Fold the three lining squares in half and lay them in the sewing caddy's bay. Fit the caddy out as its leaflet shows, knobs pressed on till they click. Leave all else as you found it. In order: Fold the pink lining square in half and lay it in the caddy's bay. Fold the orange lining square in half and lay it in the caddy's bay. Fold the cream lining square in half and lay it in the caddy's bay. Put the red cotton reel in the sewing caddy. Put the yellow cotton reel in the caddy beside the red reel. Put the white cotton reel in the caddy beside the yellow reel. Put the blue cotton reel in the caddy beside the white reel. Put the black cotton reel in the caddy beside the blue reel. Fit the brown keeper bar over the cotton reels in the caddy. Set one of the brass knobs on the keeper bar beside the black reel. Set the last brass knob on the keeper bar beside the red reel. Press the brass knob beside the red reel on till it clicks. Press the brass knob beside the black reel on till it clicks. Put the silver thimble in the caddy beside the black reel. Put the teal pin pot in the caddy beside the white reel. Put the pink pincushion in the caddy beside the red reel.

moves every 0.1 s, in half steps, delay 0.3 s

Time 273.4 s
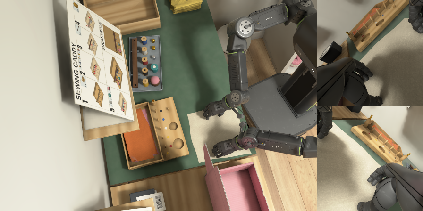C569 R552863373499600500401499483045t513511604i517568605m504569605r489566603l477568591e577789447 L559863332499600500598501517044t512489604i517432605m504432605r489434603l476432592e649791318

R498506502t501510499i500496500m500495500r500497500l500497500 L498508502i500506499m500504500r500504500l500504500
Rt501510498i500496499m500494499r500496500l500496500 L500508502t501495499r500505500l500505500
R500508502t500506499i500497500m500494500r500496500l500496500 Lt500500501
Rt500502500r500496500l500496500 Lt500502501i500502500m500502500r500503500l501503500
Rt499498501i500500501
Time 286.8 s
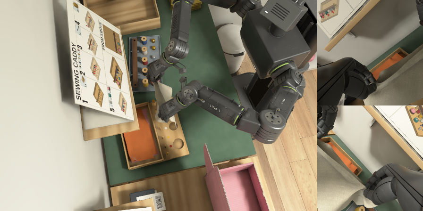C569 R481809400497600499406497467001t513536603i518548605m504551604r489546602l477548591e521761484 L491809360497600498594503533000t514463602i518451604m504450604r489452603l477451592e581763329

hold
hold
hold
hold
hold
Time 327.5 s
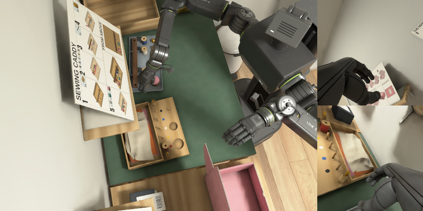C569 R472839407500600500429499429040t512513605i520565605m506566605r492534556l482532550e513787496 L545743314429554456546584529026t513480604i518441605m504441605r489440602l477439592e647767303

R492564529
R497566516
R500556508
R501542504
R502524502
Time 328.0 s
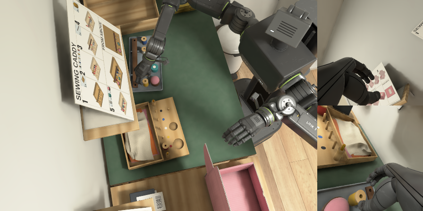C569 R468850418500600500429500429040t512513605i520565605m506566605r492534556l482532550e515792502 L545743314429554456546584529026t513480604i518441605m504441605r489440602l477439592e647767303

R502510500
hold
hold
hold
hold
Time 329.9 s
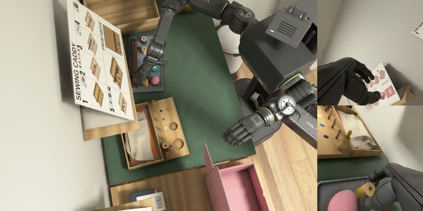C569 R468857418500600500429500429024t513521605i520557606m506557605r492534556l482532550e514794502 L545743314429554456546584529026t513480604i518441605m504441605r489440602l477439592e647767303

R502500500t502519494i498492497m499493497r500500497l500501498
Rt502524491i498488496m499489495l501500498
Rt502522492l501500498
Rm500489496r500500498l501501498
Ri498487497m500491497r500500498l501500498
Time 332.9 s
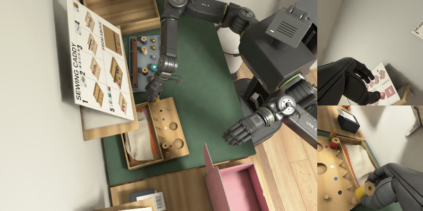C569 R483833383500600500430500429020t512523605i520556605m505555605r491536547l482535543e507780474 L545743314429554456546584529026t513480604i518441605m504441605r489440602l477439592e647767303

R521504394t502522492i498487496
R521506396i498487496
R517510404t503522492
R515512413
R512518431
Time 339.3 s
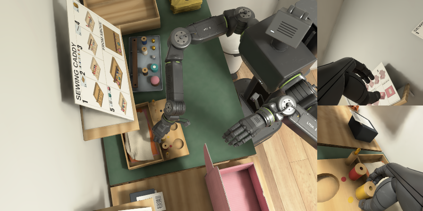C569 R489853345500600500430500429038t512514605i520565605m505563605r492534550l482534546e510791436 L545743314429554456546584529026t513480604i518441605m504441605r489440602l477439592e647767303

Rr500500502l500500501
R502500502r500500502
hold
Rr500500502l501500501
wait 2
R502488502t500499500i500501500m500503500l500499500
R502474502l500499500
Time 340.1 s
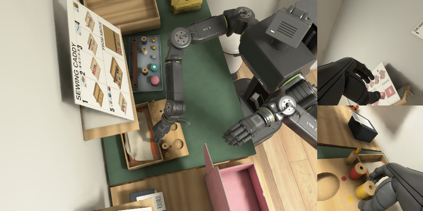C569 R489853345500600500430500429040t512513605i520565605m506567605r492534555l482534550e510791436 L545743314429554456546584529026t513480604i518441605m504441605r489440602l477439592e647767303

R502458502m500501500
R501448506500502498500m500498500
R498448518500504498500
R493452535500506500500
R487460563500508500500
R483466586500510500500
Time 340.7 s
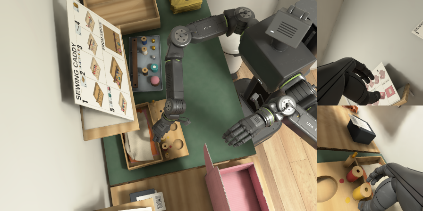C569 R490847346500600500429500429042t512512605i520566605m506568605r492534555l482533550e510787437 L545743314429554456546584529026t513480604i518441605m504441605r489440602l477439592e647767303

R481472606500510500500
R478478618500510500500
R477484622500508500500
R476488618500510498500
R477492612500510498500
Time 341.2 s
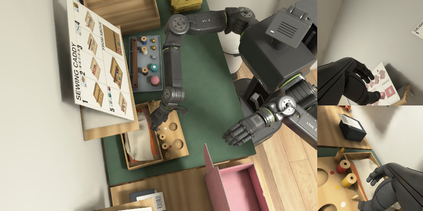C569 R486839360500600500425500434042t512512605i520566605m506567605r492534555l482533550e507782454 L545743314429554456546584529026t513480604i518441605m504441605r489440602l477439592e647767303

R479496606502512498500
R479498602502514498500
R482498600502514500500e514498582
R482496598500514500500
R482498600500514500500
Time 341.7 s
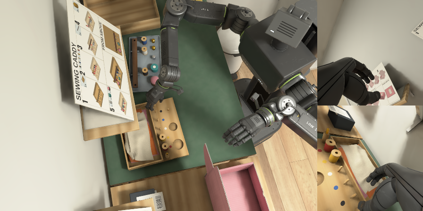C569 R482837384500600500420500439042t512512605i520566605m506567605r492534555l482533550e507782475 L545743314429554456546584529026t513480604i518441605m504441605r489440602l477439592e647767303

R482498600500514498500
R481500602502512498500
R479500606502512500500
R478502610500514500500
R479504614500514500500
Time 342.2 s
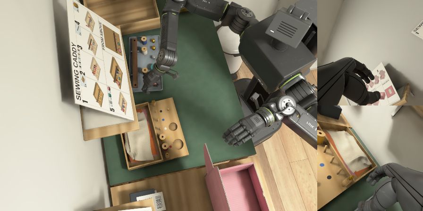C569 R478837404500600499415500448042t512512605i520566605m506567605r492534555l482533550e512783493 L545743314429554456546584529026t513480604i518441605m504441605r489440602l477439592e647768303

R479506616500514500500
R481506616502512500500
R479508614502512500500
R482510611502512500500
R481512606500514500500
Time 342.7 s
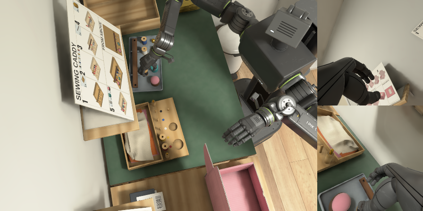C569 R473838427500600499410500456042t512512605i520566605m506567605r492534555l482533550e521789511 L545743314429554456546584529026t513480604i518441605m504441605r489440602l477439592e647768303

R484514601500514500500
R483514593500514500500
R485516583502514500500
R487520575502512500500
R492530562502512500500
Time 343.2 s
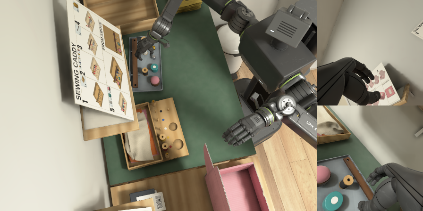C569 R469840450500600499406500465042t512512605i520566605m506567605r492534555l482533550e532795523 L545743314429554456546584529026t513480604i518441605m504441605r489440602l477439592e647768303

R494542550500510500500
R497556534
R498564522500504500500
R500560510
R501546504
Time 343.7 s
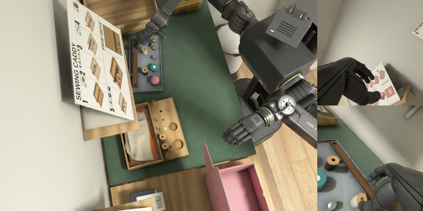C569 R466847463500600500404500473042t512512605i520566605m506567605r492534555l482533550e538799528 L545743314429554456546584529026t513480604i518441605m504441605r489440602l477439592e647768303

R502526500
hold
hold
hold
hold
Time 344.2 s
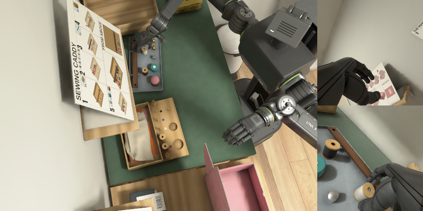C569 R466857465501600500403501474042t512512605i520566605m506567605r492534555l482533550e538799528 L545743314429554456546584529026t513480604i518441605m504441605r489440602l477439592e647767303

hold
R502498498
R503498496
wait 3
Rt500503500i500497500m500497500
Rt500505500i500495500m500495500
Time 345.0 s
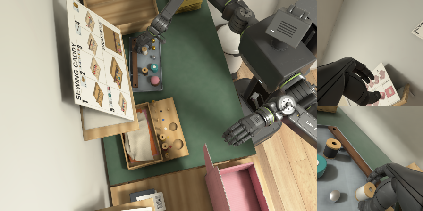C569 R466857465501600500404501474042t512512605i520566605m506567605r492534555l482533550e538799527 L545743314429554456546584529026t513480604i518441605m504441605r489440602l477439592e647767303

Ri500495500m500495500
Rt500505500i500495500m500495500
Rt500504500i500495500m500495500
Rt500504500i500495500m500495500
Rt500504500i500495500m500495500
Rt500505500i500495500m500495500
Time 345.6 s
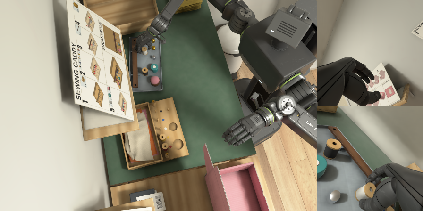C569 R466857465501600500404501474030t512518605i520560605m506561605r492534555l482533550e538799527 L545743314429554456546584529026t513480604i518441605m504441605r489440602l477439592e647767303

Rt501500500i500497500m500494500
Rt501506499m500498499
Rt501515496i499495498m499495497r500500498l500500499
Rt502524492i498491497m499492496l501500498
Rt502523492i498489496m499491496r500500497
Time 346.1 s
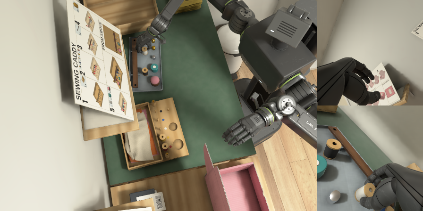C569 R466857465501600500404500474023t513519605i520555606m506555606r492534555l482533550e538799527 L545743314429554456546584529026t513480604i518441605m504441605r489440602l477439592e647767303

Rt502522492i498487496m500489496l501501498
Rt502521493r500500498l501500498
Rr500500498l500500498
Rr500500498l500500498
hold
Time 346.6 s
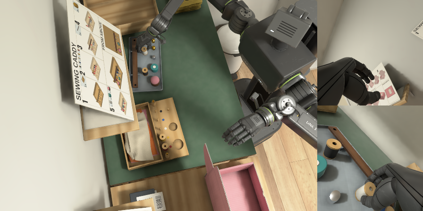C569 R466857465501600500404501474020t513523604i520556605m505555605r492534553l483533547e538799527 L545743314429554456546584529026t513480604i518441605m504441605r489440602l477439592e647767303

Rr500500498l500500498
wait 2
R502486500r500501498l500501499
R502472500
R502454500
R502440498
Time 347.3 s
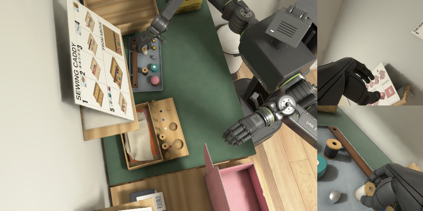C569 R466857465501600500404501474020t513523604i520555605m505555605r492534549l482533544e538799527 L545743314429554456546584529026t513480604i518441605m504441605r489440602l477439592e647767303

R502436490500496502500
R504438480502494502500
R504444458502492500500
R507450434500490500500t501522493m500490496r499501499l500501499e463476470
R510458410500488500500e451466458
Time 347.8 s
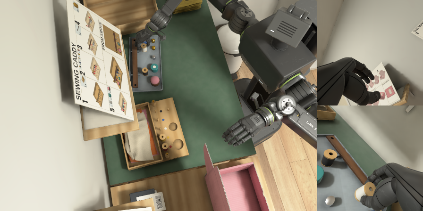C569 R466846464500600500404500472020t513523604i520555605m505555605r492535548l482534543e538799528 L545743314429554456546584529026t513480604i518441605m504441605r489440602l477439592e647767303

R513466396500488500500e445460450
R519474398500488500500
R522480402500490500500
R525482407498490500500
R526486409498490500500
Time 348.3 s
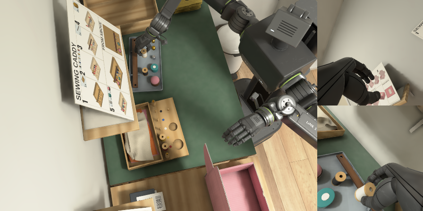C569 R468837446500600501406500465020t511522604i520555605m506555605r491535547l482535542e529792520 L545743314429554456546584529026t513480604i518441605m504441605r489440602l477439592e647767303

R526488409498490500500
R528490410500490500500e460470437
R529490408500490500500t504522492r500501500e461468431
R529490408500490502500
R529492408500490500500
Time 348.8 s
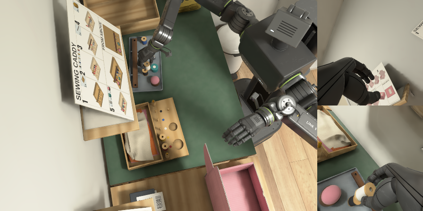C569 R473835427500600500409500458020t511522604i520555605m506555605r491535547l482535542e519787508 L545743314429554455546584529026t513480604i518441605m504441605r489440602l477439592e647767303

R528492410498490500500
R528494410498490500500
R526496409498490500500
R527496407500490502500
R525498407500490500500
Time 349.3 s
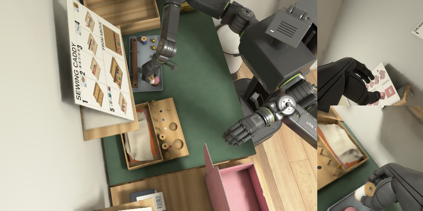C569 R478833408500600500412500452020t512523604i520555605m506555605r491536547l482535542e512782493 L545743314429554456546584529026t513480604i518441605m504441605r489440602l477439592e647767303

R523498409500490502500e484486417
R521498408498490500500e488486416
R521500408498490500500
R519500404498490500500
R518504400
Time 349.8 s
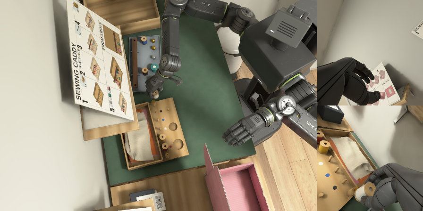C569 R482833388500600501416500446020t512523604i520555605m506555605r491536547l482535542e508779476 L545743314429554456546584529026t513480604i518441605m504441605r489440602l477439592e647767303

R517508397500494502500
R514512401
R512518411498496502500
R510524431498496502500
R508530453
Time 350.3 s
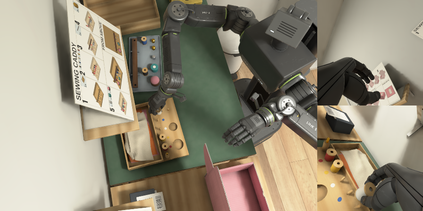C569 R486834367500600501419501441020t512523604i520555605m506555605r491536547l482535542e507779456 L545743314429554456546584529026t513480604i518441605m504441605r489440602l477439592e647767303

R504532472
R503532486
R501522496
hold
hold
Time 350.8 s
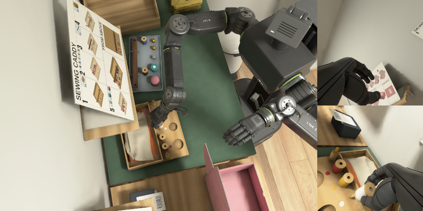C569 R487840356500600500420500440020t512523604i520555605m506555605r491536547l482535542e508783446 L545743314429554456546584529026t513480604i518441605m504441605r489440602l477439592e647767303

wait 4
R501500504
hold
hold
R499498504
hold
hold
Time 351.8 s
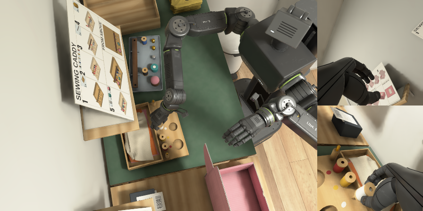C569 R487842356499600500420500440020t512523604i520555605m506555605r491536547l482535542e508784445 L545743314429554456546584529026t513480604i518441605m504441605r489440602l477439592e647767303

hold
R502500502
R502502498
R500506498
R500508498
R500510500
R502510502
R501510504
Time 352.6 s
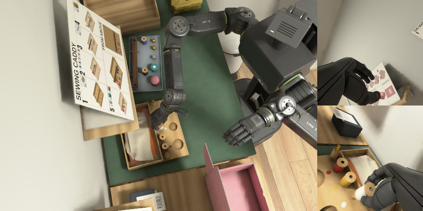C569 R487843356500600500420500440020t512523604i520555605m506555605r491536547l482535542e508784445 L545743314429554456546584529026t513480604i518441605m504441605r489440602l477439592e647767303

R501510504t504522493m499490496
R499510504
R500510502
R502510502
R502510502
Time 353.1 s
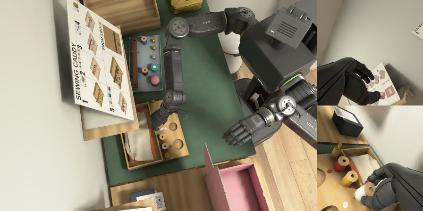C569 R487845356500600500420500440020t512522604i520555605m505554605r491536547l482535542e508786445 L545743314429554456546584529026t513480604i518441605m504441605r489440602l477439592e647767303

R502508502
R502508502
R502508502
R502510502
R500510502
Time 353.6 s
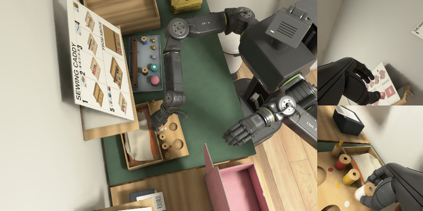C569 R487848356499600500420500440020t513522604i520555605m505554605r491536547l482535542e508787444 L545743314429554456546584529026t513480604i518441605m504441605r489440602l477439592e647767303

R500510502
R500510502
R502510502
R502510502t502522493i498487496
R501510504
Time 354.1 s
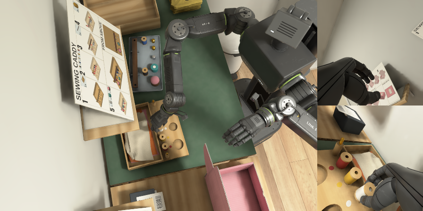C569 R487850356500600500420500440020t513522604i520555605m505554605r491536547l482535542e508788444 L545743314429554456546584529026t513480604i518441605m504441605r489440602l477439592e647767303

R501508504
R502508502
R502508502
hold
hold
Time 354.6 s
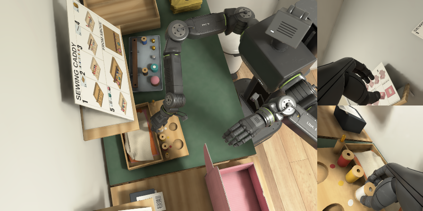C569 R487852356500600500420500440020t513522604i519555605m505554605r491536547l482535542e508789444 L545743314429554456546584529026t513480604i518441605m504441605r489440602l477439592e647767303

hold
R500496502t500511497i499493498m500495498
R500494502t500499500i500499500m500499500
R500492502i500501500m500501500
R502494502t500499500i500502500m500502500
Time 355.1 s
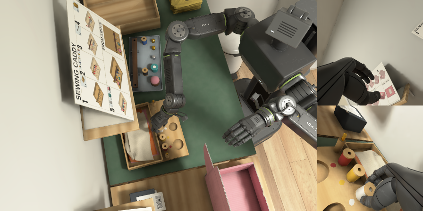C569 R487853356500600500420500440020t513522605i519555605m505554605r491536547l482535542e508790444 L545743314429554456546584529026t513480604i518441605m504441605r489440602l477439592e647767303

Rt500499500i500503500m500503500
Rt500498500i500503500m500503500
Rt500493500i500508500m500508500r500498502l500499503
Rt500494500i500506500r500498503
Rt500496500r500498505l501498505
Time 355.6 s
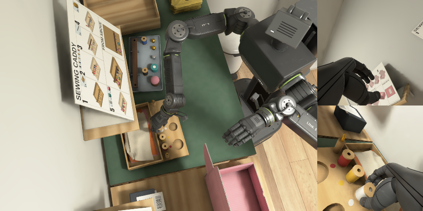C569 R487852356499600500420500440026t512519605i520558606m505557605r491536547l482535542e508789444 L545743314429554456546584529026t513480604i518441605m504441605r489440602l477439592e647767303

Rl500499503
R502492502t501498500i500503500m501503500
R502480502r500500502l500500501
R501466504i500502500l501500501
R501454504500500498500t500499500r500500502l501500501
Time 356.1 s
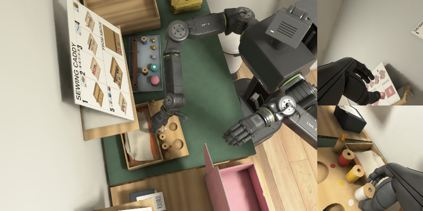C569 R487852356500600500420500440039t512513605i520565606m505565605r491534552l481533547e508789444 L545743314429554456546584529026t513480604i518441605m504441605r489440602l477439592e647767303

R499448514r500500502l501500501
R495448534500504498500l500500501
R492452562500508500500l500500501
R486458589500512500500r500500501l500500501
R483468605500512500500e494474593
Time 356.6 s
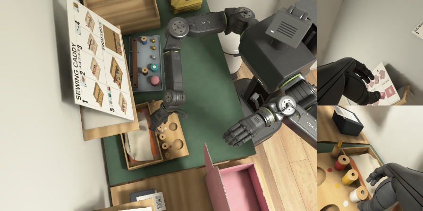C569 R486844357500600500420500440042t513512605i520567606m506567605r491534555l482533549e508785447 L545743314429554456546584529026t513480604i518441605m504441605r489440602l477439592e647767303

R482478609500512500500
R483486605500512500500
R482492600500512498500
R480496598500512498500
R480498598500510498500
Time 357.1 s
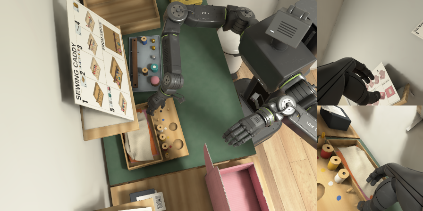C569 R483837377500600500415500447042t513512605i520567606m506567605r491534556l482533550e507780465 L545743314429554456546584529026t513480604i518441605m504441605r489440602l477439592e647768303

R480498598502510500500
R482498598502512500500
R482498598502512500500
R482500600500510500500
R481500602500510500500e530510584
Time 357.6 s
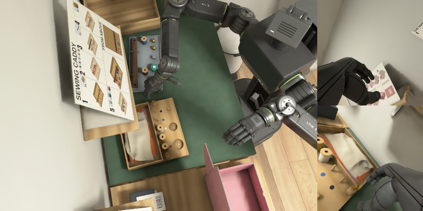C569 R479837397500600500411500454042t513512605i520567606m506567605r491534556l482533550e509781483 L545743314429554456546584529026t513480604i518441605m504441605r489440602l477439592e647767303

R483500605500508500500
R484500609502508500500
R484502611502508498500
R481502613500510498500
R483504615500510500500
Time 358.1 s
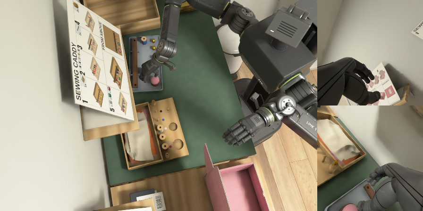C569 R475837418500600499408500460042t513512605i520567606m506567605r491534556l482533550e516784502 L545743314429554456546584529026t513480604i518441605m504441605r489440602l477439592e647767303

R483504615500510500500
R483504613502508500500
R484504611502508500500
R486506607502508500500
R487508604500510500500
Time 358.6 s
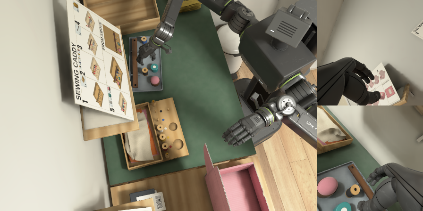C569 R471838442500600499406500467042t513512605i520567606m506567605r491534556l482533550e527792518 L545743314429554456546584529026t513480604i518441605m504441605r489440602l477439592e647767303

R486508599500510500500
R487510593500510500500
R489512585502508500500
R490512578502508500500
R492512570500508500500
